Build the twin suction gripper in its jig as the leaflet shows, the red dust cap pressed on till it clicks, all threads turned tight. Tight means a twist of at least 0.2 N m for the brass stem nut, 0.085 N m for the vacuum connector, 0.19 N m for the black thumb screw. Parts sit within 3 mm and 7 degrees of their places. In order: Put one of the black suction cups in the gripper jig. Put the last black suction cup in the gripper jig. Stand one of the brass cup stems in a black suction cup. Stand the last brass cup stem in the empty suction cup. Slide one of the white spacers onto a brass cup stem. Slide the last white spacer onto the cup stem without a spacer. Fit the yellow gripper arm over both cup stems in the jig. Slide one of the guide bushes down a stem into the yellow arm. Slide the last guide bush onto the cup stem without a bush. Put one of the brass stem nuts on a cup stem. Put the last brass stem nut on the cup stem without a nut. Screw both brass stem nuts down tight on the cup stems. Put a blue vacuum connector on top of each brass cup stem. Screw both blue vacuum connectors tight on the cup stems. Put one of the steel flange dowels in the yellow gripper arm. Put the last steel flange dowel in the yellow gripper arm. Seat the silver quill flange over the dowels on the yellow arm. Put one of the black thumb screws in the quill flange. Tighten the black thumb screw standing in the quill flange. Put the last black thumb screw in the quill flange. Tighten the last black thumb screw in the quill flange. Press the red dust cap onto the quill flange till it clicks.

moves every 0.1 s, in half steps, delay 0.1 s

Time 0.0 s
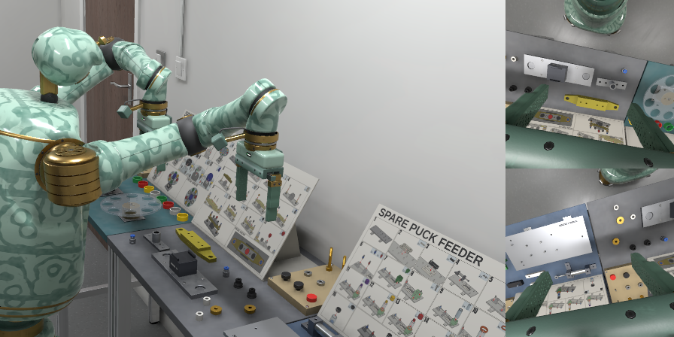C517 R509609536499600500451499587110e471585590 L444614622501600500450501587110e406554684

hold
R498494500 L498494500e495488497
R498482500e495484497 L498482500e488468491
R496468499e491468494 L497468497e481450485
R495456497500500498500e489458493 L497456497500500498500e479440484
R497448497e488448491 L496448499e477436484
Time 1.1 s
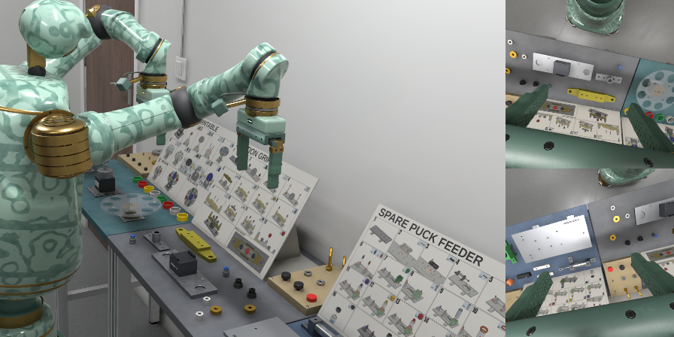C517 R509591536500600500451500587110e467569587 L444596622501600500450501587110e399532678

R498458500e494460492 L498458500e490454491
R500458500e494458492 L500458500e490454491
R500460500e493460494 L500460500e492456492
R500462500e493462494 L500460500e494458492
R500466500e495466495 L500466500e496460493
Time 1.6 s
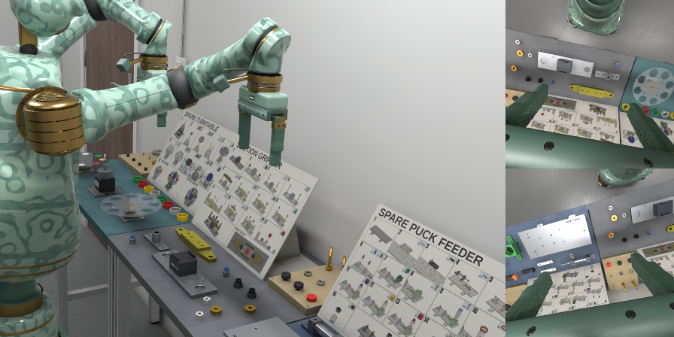C517 R509580536500600500451500587110e465557585 L444585622502600500450501587110e396520676

R500476500e495474495 L500476500500500502500e500466494
R500490500500500502500e499490498 L500490500e501482496
hold
hold
hold
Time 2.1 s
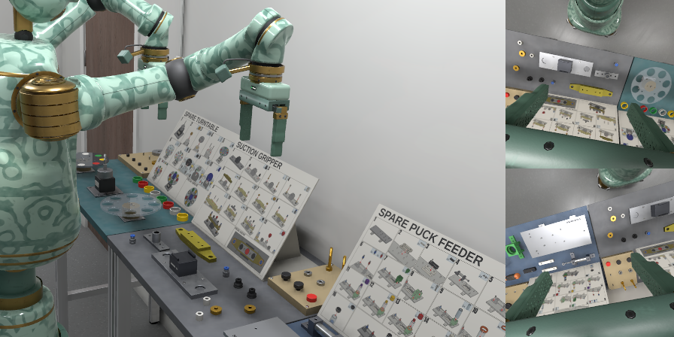C517 R509576536499600500451499587110e464552584 L444581622500600500450501587110e396513675

R498496500
B500499501
L500498500 B500493511
B499483528
B499473544
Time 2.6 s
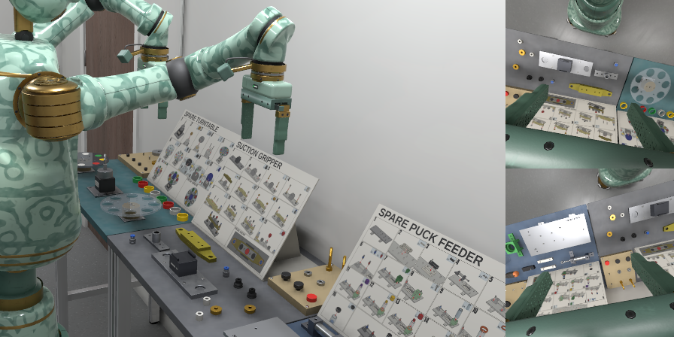C517 R511576538499600500448500586110e464552584 L444581622501600500448501586110e395513674

B499467552
B499466553
B499472544
B500483527
B501493511
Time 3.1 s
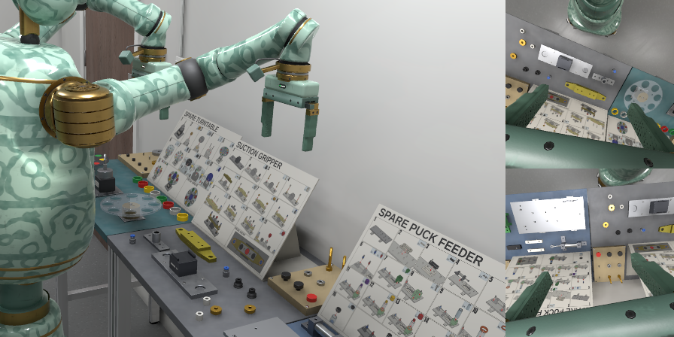C517 R524576549499600500434499575110e470552587 L443581619501600500434500575110e385513662

B505495501
B510491499
B516487500
B519484500
B521482500
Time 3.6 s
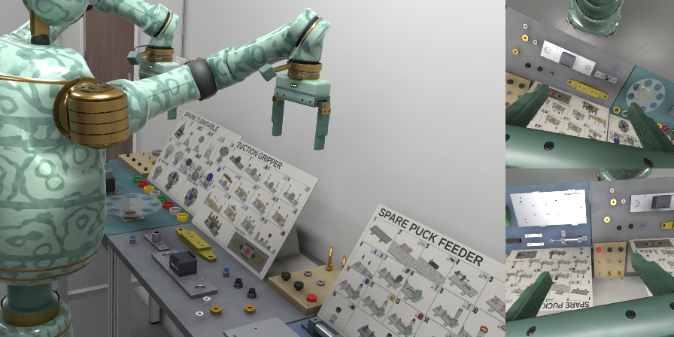C517 R530576549499600500434499575110e475552587 L449581620501600500434501575110e390513662

B521482500
B519484500
B516487500
B511492500
hold
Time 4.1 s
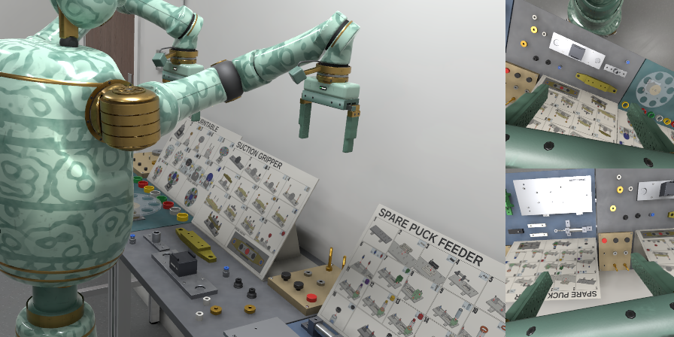C517 R543576550499600500434499575110e488552587 L463581620500600500434500575110e403513662

hold
hold
hold
hold
hold
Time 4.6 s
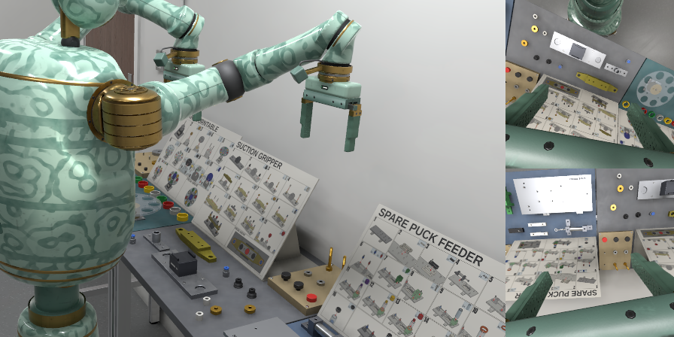C517 R544576550499600500434499575110e490552588 L463581620501600500434501575110e405513662

hold
hold
hold
hold
hold
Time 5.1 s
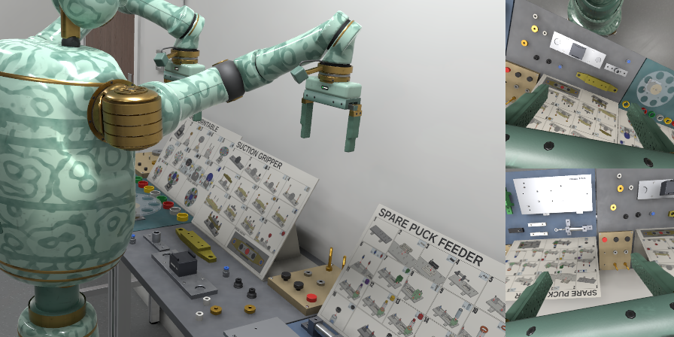C517 R544576550499600500434499575110e490552588 L463581621501600500434501575110e405513662

R499500498
R495502495498502501500
R492506490495506505500
R490510483492510508500
R485514478489512510500
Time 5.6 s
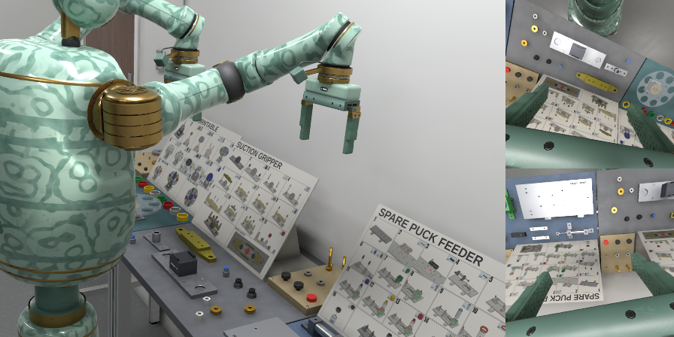C517 R543577549496600497436500577110e490553588 L463581621501600500434501575110e405513662

R480516472487514511500
R477518467484516514500
R473520462481520518500
R467520459477524519500
R462518453472526522500
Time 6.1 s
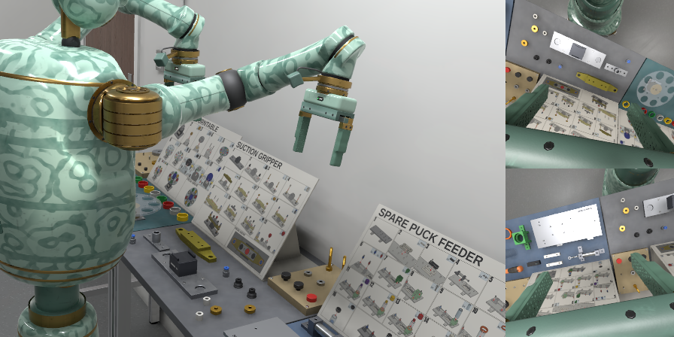C517 R536582540482597484449504586110e491557587 L463581621501600500434501575110e405513662

R457514450469526523500
R451512448467530525500e510542492
R447508447463532526500
R443500446458534528500
R439492449453536529500
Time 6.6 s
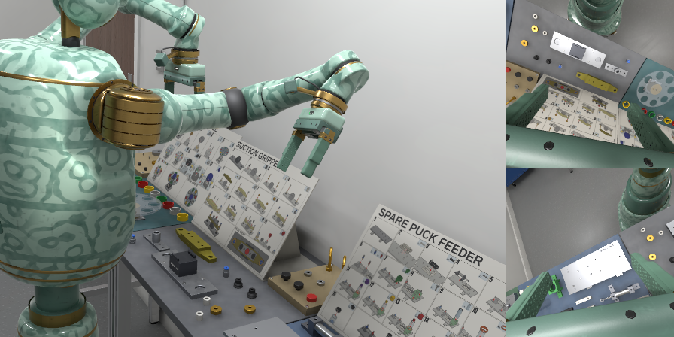C517 R524585527454581465471524593110e494567585 L463581621501600500434501575110e405513662

R438484453449536530500
R437474457445536531500e506556483
R437466465440538532500e505560481
R439458474436538533500e503560478
R444448484431538536500e502560476
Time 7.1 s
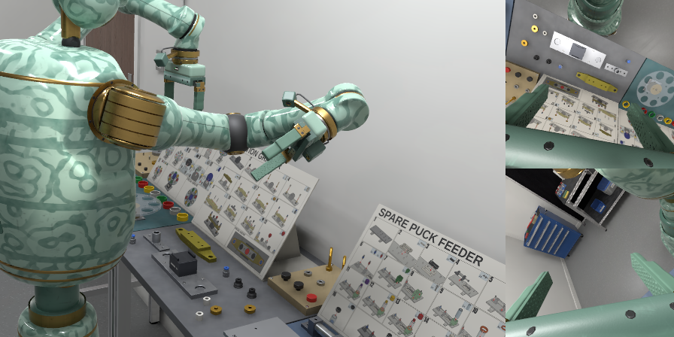C517 R507578516421541455489563577110e495581582 L463581621501600500434501575110e405513662

R452440496429536538500e501562471
R458432510424536540500e498562467
R469420525421536542500
R480408545421540544500
R491396566423546542500
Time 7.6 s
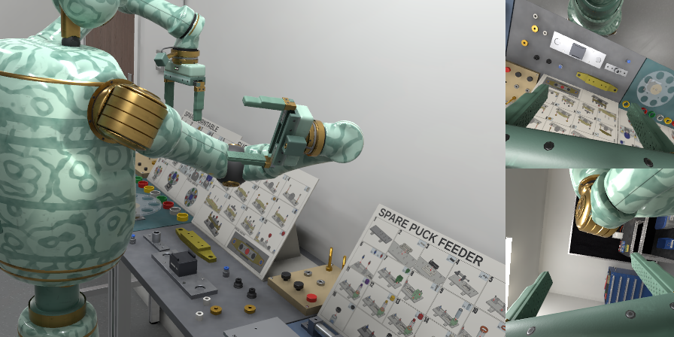C517 R496560518404482477477594525110e495597573 L463581621501600500434501575110e405513662

R503388592426554541500e526542439
R515392617431566536500
R533410636437578529500
R555436648441588522500
R582468649445598513500
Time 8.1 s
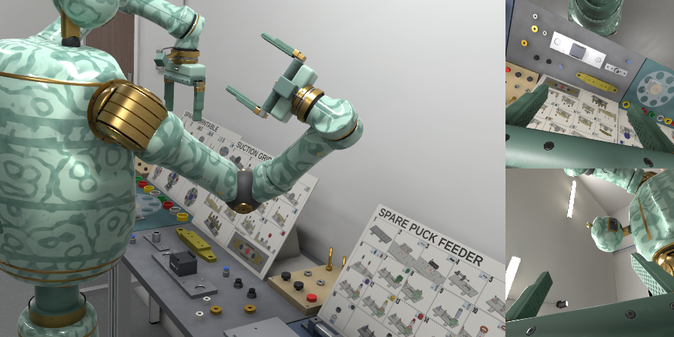C517 R501533548424460551448584489110e503606557 L463581620501600500434501575110e405513662

R600502627456602495500e535520387
R597528582470584472500e526522366
R576544542483554454500e514518355
R555550518491530446500e501508350
R543552511494516449500e493496350
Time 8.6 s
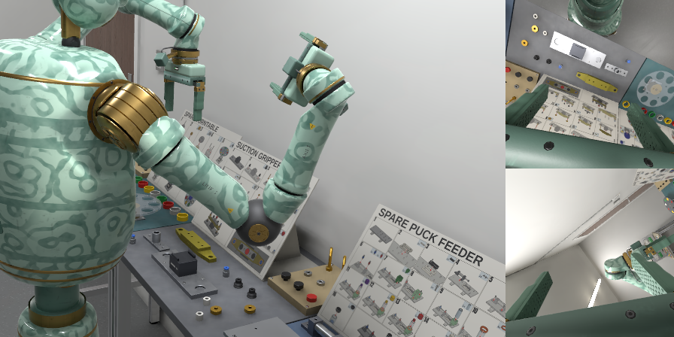C517 R524538572474490596461592499110e511610526 L463581620501600500434501575110e405513662

R539556510493510453500e490478353
R540560512492508457500e486460360
R544566513494508459500e484440368
R539560518499506471500e485430387
R520532528511502499500e490442425
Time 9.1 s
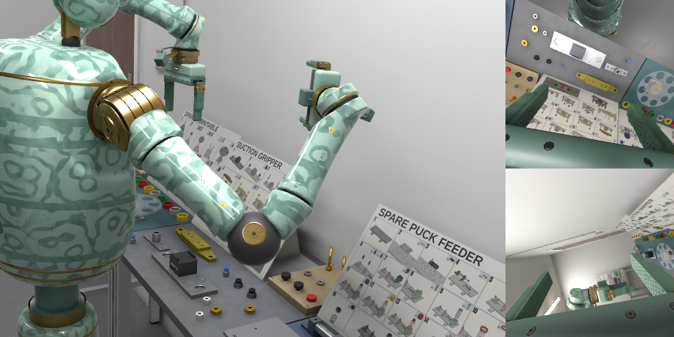C517 R535554576482506598501600494110e508602488 L463581620501600500434501575110e405513662

R499490535527498532500e496470466
R489458534539494559500e497498495
R492446531540492576500e499514510
R506450524538492584500e500520516
R523464524533492589500e499522518
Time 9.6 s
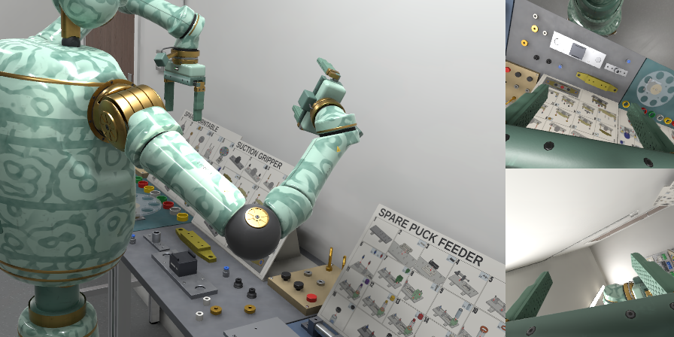C517 R536547585485467593452585522110e507597481 L463581620501600500434500575110e405513662

R536484528526492593500e499520518
R542508531517492595500e499522520
R544534538510492598500e499522520
R540556545503492600500e499520520
R528580553494490597500
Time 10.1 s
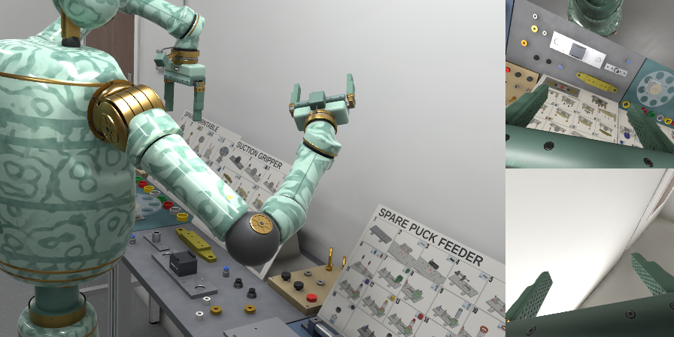C517 R546551593513452587406522526110e507601485 L463581620501600500434500575110e405513662

R512600559487486598500
R491616562482482596500
R468628562476480595500e499514518
R442634559469476591500e498516522
R412634554465472588500e499514520
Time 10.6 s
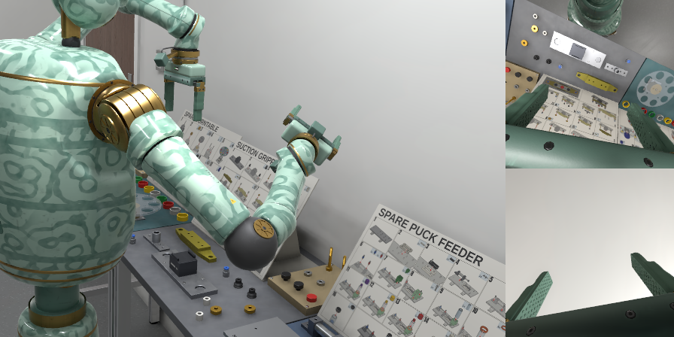C517 R544581609529488595420442517110e507606490 L463581620501600500434500575110e405513662

R388628542462468583500e501510519
R369618529458464576500e504506517
R353602516456460569500e511500521
R344578504451454554500e523486531
R366550491450450526500e538468537
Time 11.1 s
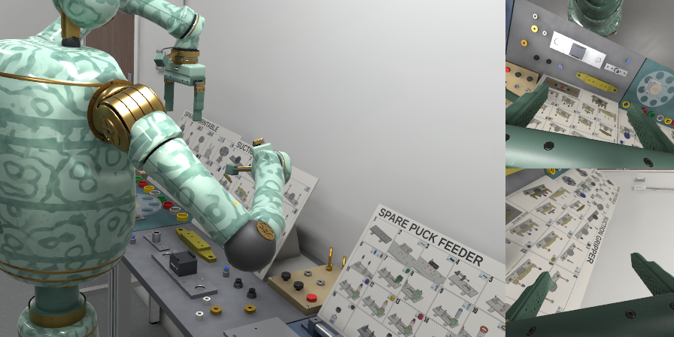C517 R507614618485537592472410532110e508608497 L463581620501600500434500575110e405513662

R406524480456454501500e548450537
R445514474464460489500e549440533
R467512467465466483500e545438528
R479510460466468479500e539436526
R491508454468472479500e532438519
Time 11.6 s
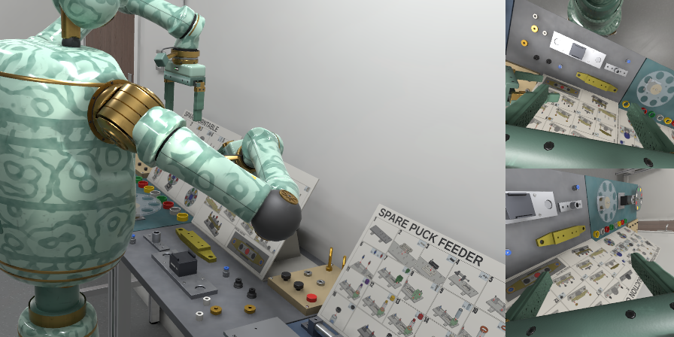C517 R492619612463565566455425548110e517597504 L463581621501600500434500575110e405513662

R500506451468476479500e528438513
R508504446468478479500e524440512
R514502444470480480500e520438509
R520500445471482482500e517440506
R524496444471484482500e513444505
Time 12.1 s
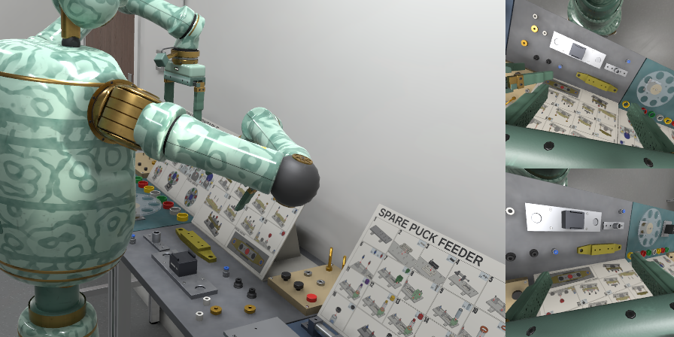C517 R493621596466588534431452554110e525578507 L463581621501600500434500575110e405513662

R526492445473486483500e509450498
R526490447475488483500e506452500
R527488449477488484500e504454499
R529486452477490486500e504458499
R528484454479492486500e501462494
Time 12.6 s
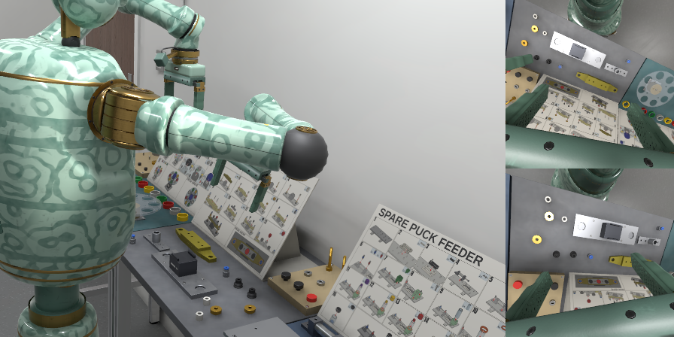C517 R499619582476597510420475554110e527566506 L463581620501600500434501575110e405513662

R527484457480494489500e501462496
R525482459484494490500e498464491
R522484462484494490500e499470489
R521484466485496492500e498468491
R518486470487496493500
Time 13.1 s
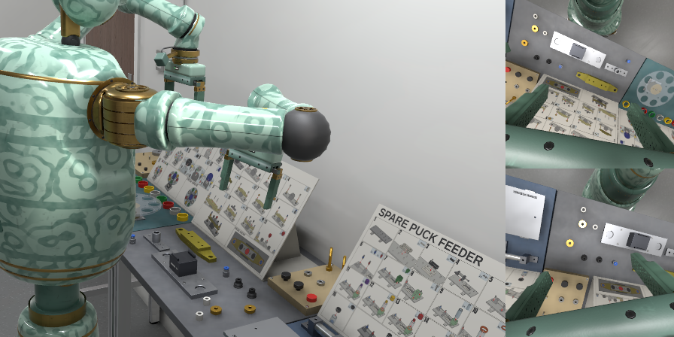C517 R505615572484599495416489552110e526559504 L463581620501600500434501575110e405513662

R518484471489496493500
R513486474489498495500
R509488480491498496500
R508490484493498496500e499482498
R508492485495498497500
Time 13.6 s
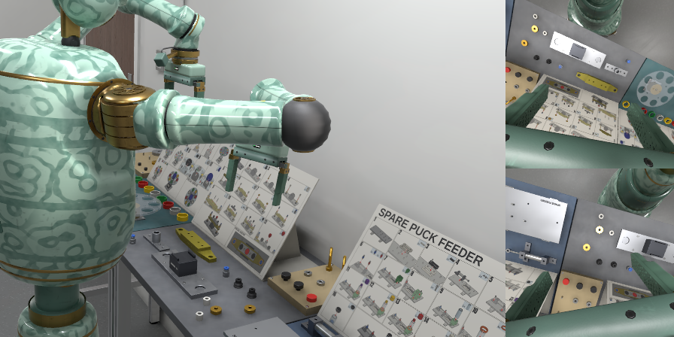C517 R509612565489598485414498551110e525553502 L463581620501600500434501575110e405513662

R505494489
R502496492496500499500
hold
hold
R496520516 L490510522
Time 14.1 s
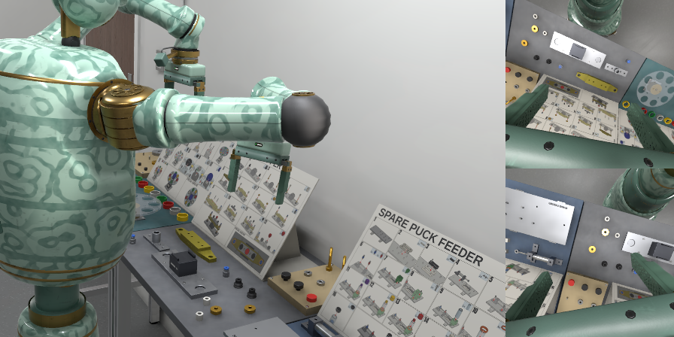C517 R510611563490598483414500550110e525552502 L463581621501600500434501575110e405513662

R494546532500500500460 L482524547
R491570545502502499460 L476548568500502500500
R491586551507504496460 L472570577500504500500
R491594553510508494465 L472582577500508500500
R489598553512508493500 L473586576500508500500
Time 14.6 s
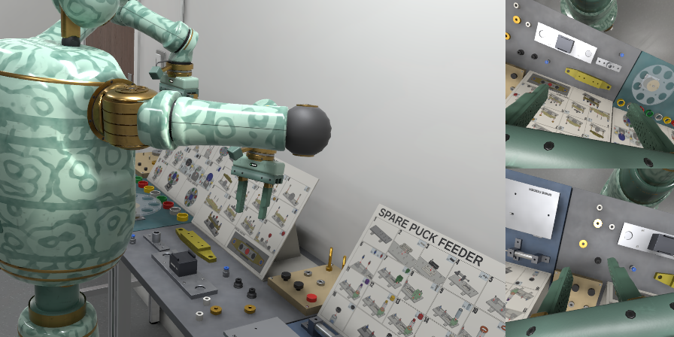C517 R508628573491598485415500552037e527559511 L457593636501600500435501576110e398521672

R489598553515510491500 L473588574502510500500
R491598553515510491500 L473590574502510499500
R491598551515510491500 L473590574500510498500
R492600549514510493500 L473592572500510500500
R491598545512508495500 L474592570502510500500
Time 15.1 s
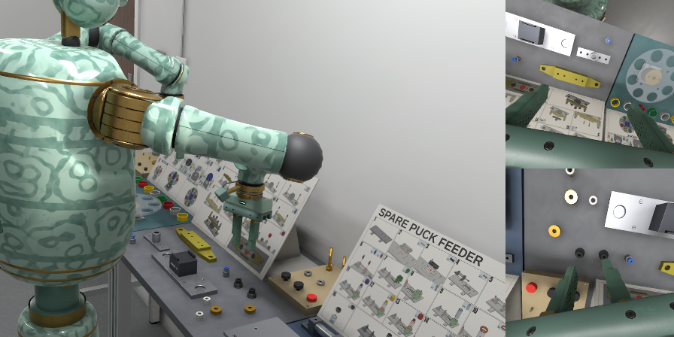C517 R506654587497600495420501560035e527575523 L451618656501600499443501582110e388539684

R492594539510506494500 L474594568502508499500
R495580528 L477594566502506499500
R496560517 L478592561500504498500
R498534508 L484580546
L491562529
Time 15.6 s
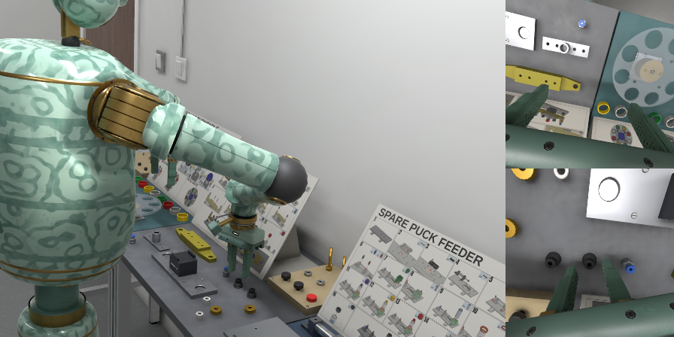C517 R505676595500600500422500563035e521591532 L444645674501600500448501586110e379560689

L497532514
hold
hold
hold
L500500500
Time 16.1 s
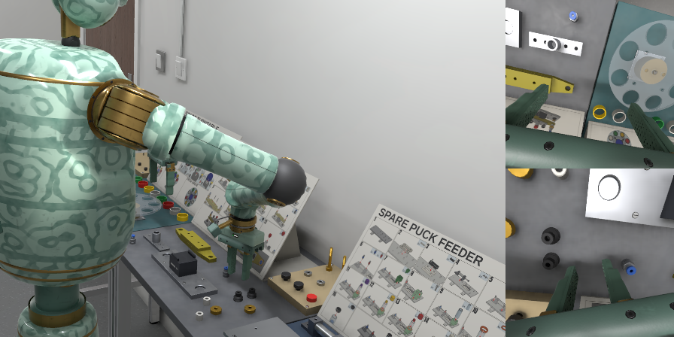C517 R505676595500600500422500563035e521591532 L443649676501600500448500585110e379562689

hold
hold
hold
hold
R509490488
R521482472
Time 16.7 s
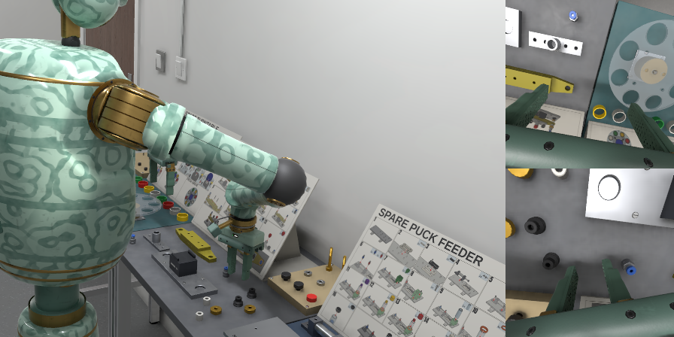C517 R505676595500600500422500563035e521591532 L443649676501600500448500585110e379562689

R531486458
R535496451
R531508458
R522516471
R510512484
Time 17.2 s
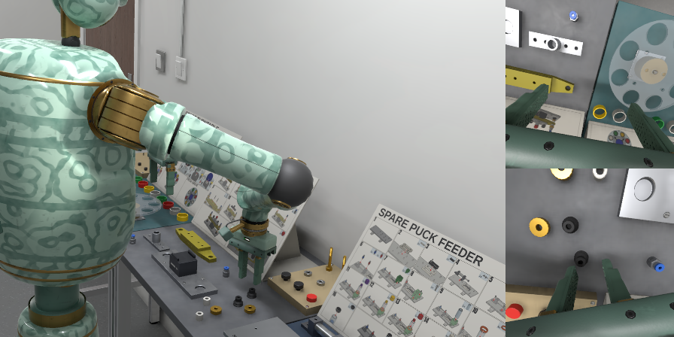C517 R513674585500600501422500563035e523588521 L444649676501600500448500585110e379562689

R503504495
hold
hold
R498512500
R498524500
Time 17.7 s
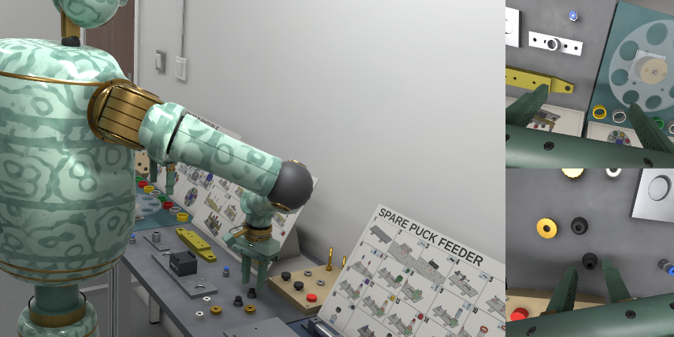C517 R514676583500600501422500563035e523588520 L443649676501600500448500585110e379562689

R498520500
R500508500
R500502500
hold
hold
R500500500500500500476
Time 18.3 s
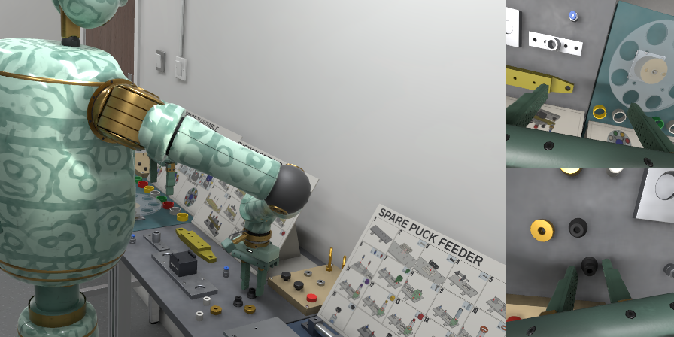C517 R514680583500600500422500563035e522590520 L443649676501600500448500585110e379562689

hold
hold
R499498498500500500495
R498496500
R500492500
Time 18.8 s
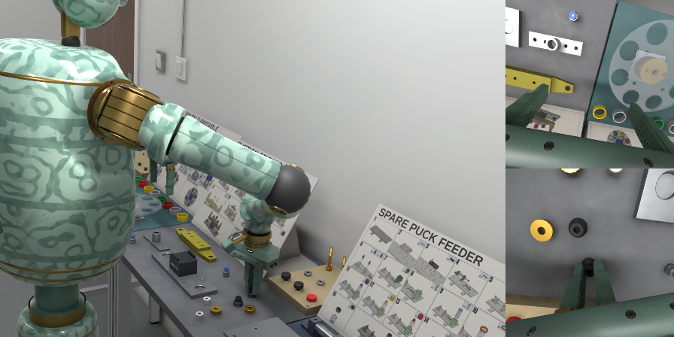C517 R514680583500600500422500563013e522590520 L444649676501600500448500585110e379562689

R495478505
R485456511e510476509
R465444524500502498496
R442442541498506500508
R424446557498510500500
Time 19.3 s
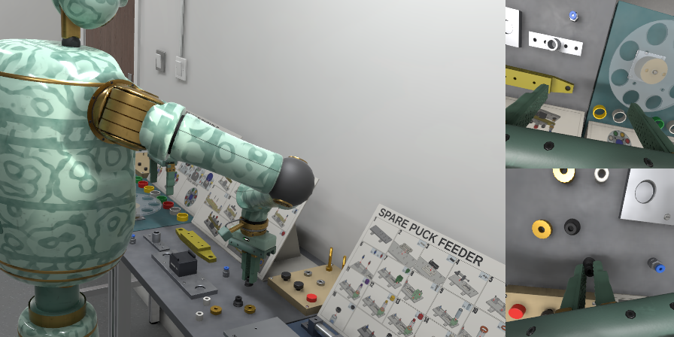C517 R510672586501600501423500563012e524586522 L444649676501600500448500585110e379562689

R416456563500514500500
R411466564500518500500
R411474566500520502500
R409482568500520502500
R409490568502520500500
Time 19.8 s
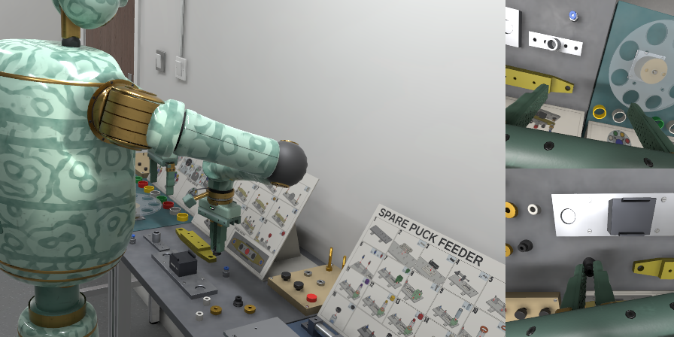C517 R486660605501600500434501575012e519584549 L443649676501600500448500585110e379562689

R407500567502518500500
R409512568502518500500
R416528563502516500500
R424548555502512500500
R442558541
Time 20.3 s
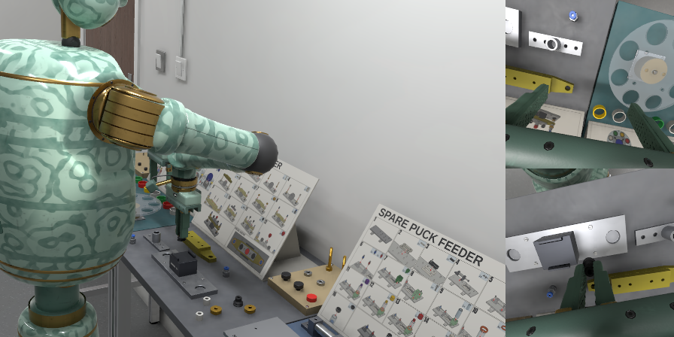C517 R464663621500600500446501584012e507588568 L443649676501600500448500585110e379562689

R467560523502502500500
R487546509
R498522501
R502506499
hold
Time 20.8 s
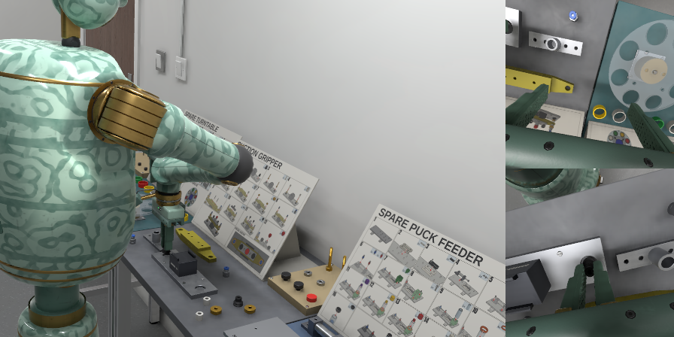C517 R455675628500600500449500586012e496596574 L443649676501600500448500585110e379562689

hold
hold
R502502500
R502506500
R500508498
R500508498
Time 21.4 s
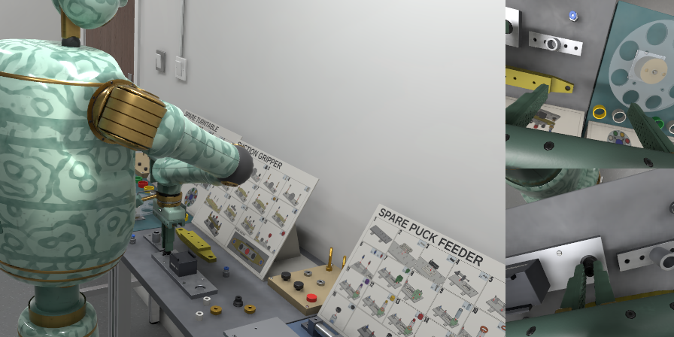C517 R456676628500600500449500586012e496597573 L443649676501600500448500585110e379562689

R500508500
R500510500
hold
hold
hold
